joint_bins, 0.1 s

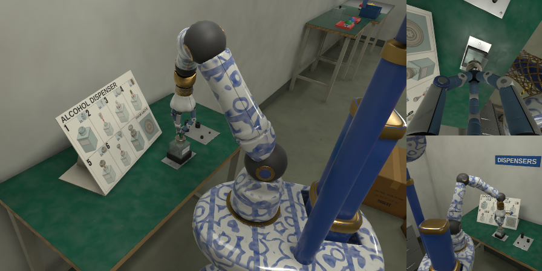R joints 6 33 -57 113 34 53 139, 319 -320 144, 0 1 -100, -77 63 0, 10, tips 0 -13 146, 10 6 146, -12 6 146. Torso joints 533. Base. Camera 225 635 792, 1 -82 -57, -99 -8 10

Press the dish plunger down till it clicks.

127 127 127 128 127 128 128 144 128 122 127 132 130 127 124 131 127 128 128 128 128
